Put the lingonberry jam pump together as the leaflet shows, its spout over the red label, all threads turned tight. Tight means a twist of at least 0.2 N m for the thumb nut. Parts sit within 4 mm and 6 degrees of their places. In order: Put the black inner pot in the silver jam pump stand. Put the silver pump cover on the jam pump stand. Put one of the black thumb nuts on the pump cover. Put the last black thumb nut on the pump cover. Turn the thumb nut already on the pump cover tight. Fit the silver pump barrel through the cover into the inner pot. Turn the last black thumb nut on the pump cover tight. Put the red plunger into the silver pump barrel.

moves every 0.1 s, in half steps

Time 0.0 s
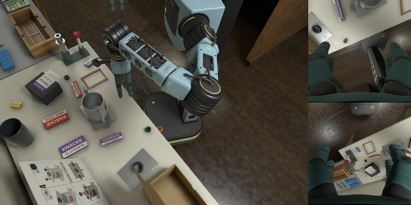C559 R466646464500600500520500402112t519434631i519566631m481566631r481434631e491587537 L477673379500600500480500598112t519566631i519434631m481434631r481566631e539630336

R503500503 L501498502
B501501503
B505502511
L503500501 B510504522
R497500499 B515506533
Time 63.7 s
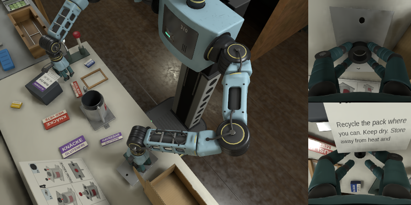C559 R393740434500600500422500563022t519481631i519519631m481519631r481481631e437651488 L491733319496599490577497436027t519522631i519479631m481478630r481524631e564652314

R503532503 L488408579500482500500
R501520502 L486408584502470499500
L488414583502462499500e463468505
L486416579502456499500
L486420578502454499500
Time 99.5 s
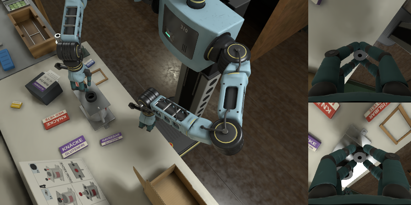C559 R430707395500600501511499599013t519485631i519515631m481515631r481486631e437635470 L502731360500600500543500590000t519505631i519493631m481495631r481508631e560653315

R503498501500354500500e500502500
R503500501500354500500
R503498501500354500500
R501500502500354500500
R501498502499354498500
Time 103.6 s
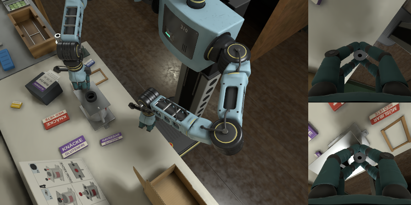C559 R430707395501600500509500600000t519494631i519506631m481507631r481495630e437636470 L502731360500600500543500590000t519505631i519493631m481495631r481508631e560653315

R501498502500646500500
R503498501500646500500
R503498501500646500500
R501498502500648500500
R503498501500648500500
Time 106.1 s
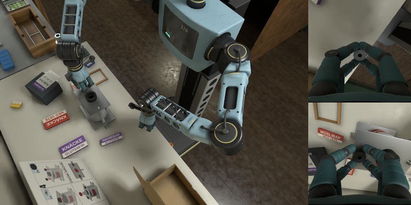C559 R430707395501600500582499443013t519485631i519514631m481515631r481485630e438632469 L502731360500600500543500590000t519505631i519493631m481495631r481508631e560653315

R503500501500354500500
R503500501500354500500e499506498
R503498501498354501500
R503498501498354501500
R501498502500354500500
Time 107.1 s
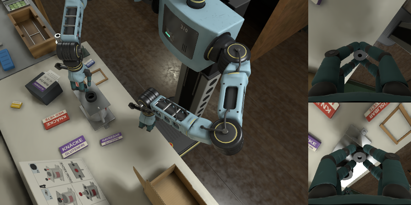C559 R430707395501600500511500599013t519486631i519514631m481515631r481485631e437636470 L502731360500600500543500590000t519505631i519493631m481495631r481508631e560653315

R503498501500354500500
R501500502500354500500
R501500502500354500500
R501500502498354501500
R503498501498354501500
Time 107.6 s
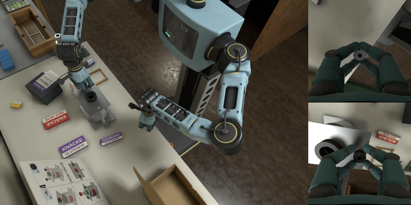C559 R430708395501600500420500560013t519486631i519514631m481515631r481485631e437637470 L502731360500600500543500590000t519505631i519493631m481495631r481508631e560653315

R501498504500354500500e500504500
R503498501500354500500
R503498501500354500500
R503498501500354500500
R501500502500354500500e500504500
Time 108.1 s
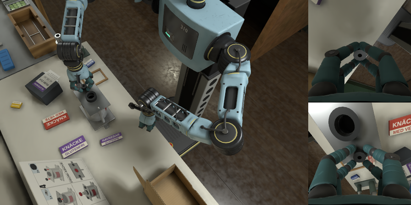C559 R430707395500600500407500462013t519486631i519514631m481515631r481485631e437639470 L502731360500600500543500590000t519505631i519493631m481495631r481508631e560653315

R501500502500354500500
R503500501500354500500
R503500501500360500500
R503498501500398500500
R501498502
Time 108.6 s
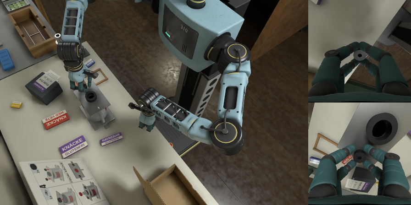C559 R430707395500600500473500404013t519486631i519514631m481515631r481485631e437640471 L502731360500600500543500590000t519505631i519493631m481495631r481508631e560653315

R501498502500478500500
hold
hold
hold
R503500501500502500500t500505500i500495500m500496500r500504500
hold
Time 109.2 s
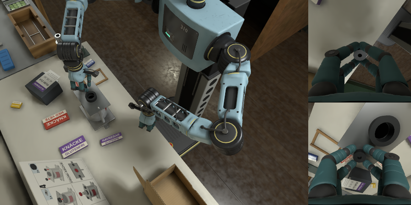C559 R430707395500600500478500402009t519488631i519513631m481514631r481486631e437640471 L502731360500600500543500590000t519505631i519493631m481495631r481508631e560653315

Rt500505500i500495500
R501498502500504500500t500505500i500495500m500496500r500504500
Rt500505500i500495500m500496500r500504500
R501498502500510500500t500505500i500495500
R501500502500546500500m500496501r500504501e501492497
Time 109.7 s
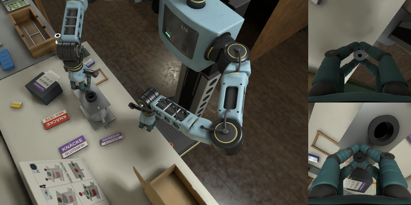C559 R430707395500600500474500404000t519493632i519508632m481509631r481491631e437640471 L502731360500600500543500590000t519505631i519493631m481495631r481508631e560653315

R501500502500588500500m500501500r500504500
R501500502500618500500m500501500r500504500
R503500501500632500500t500506498i500493497m500494498r500504498
R501500502500638500500t500508496i500489495m500490496r500507496
R501500502500640500500
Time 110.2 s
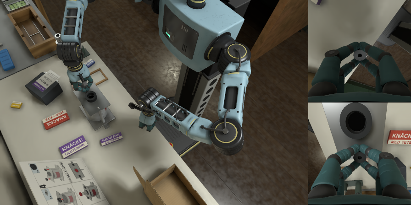C559 R430708395501600500411501455000t519495632i519506632m481507631r481494631e437639470 L502731360500600500543500590000t519505631i519493631m481495631r481508631e560653315

R501500502500640500500
R501498502501640502500e501492497
R503498501501640502500
R503498501501640502500
R501498502500640500500
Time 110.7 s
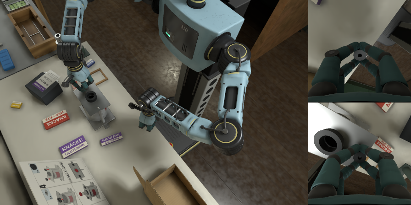C559 R430708395500600500413500550000t519495631i519506631m481507631r481494630e437638470 L502731360500600500543500590000t519505631i519493631m481495631r481508631e560653315

R501498502500640500500e501494497
R501498502500640500500
R503498501501640502500
R503498501500638500500
R501498502500638500500e502490493
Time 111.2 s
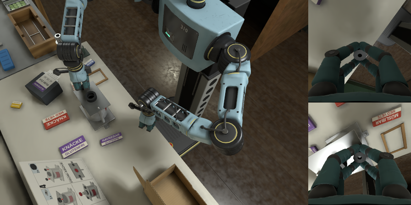C559 R430708395501600500494500600000t519495631i519506631m481507631r481494630e437637470 L502731360500600500543500590000t519505631i519493631m481495631r481508631e560653315

R501498502500640500500
R501498502501640502500
R503498501501640502500
R503500501500640500500
R501500502500640500500
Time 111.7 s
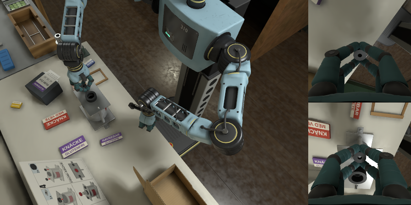C559 R430708395500600500580500560000t519494631i519506631m481507631r481494630e437635469 L502731360500600500543500590000t519505631i519493631m481495631r481508631e560653315

R501498502500640500500e502490495
R503498501500640500500t499506498i500493497m500494498r500503499
R501498502500640500500r500503499
R503498501500640500500i500494497m500494497r500503499
R503498501500632500500i500495498m500495498r500501500
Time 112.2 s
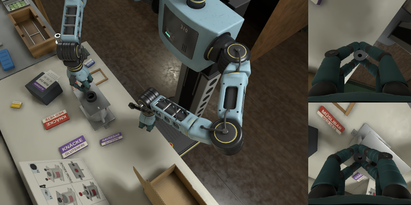C559 R430708395500600500594500467000t519493632i519503630m481508631r481498629e438633469 L502731360500600500543500590000t519505631i519493631m481495631r481508631e560653315

R503498501500596500500i500495498m500493497
R503498501500554500500t500508496i500494497m500491496r500501499
Rt500507497i500494498m500492497
Rt500506497i500495498m500491496
Rt500507497m500490496r500503499
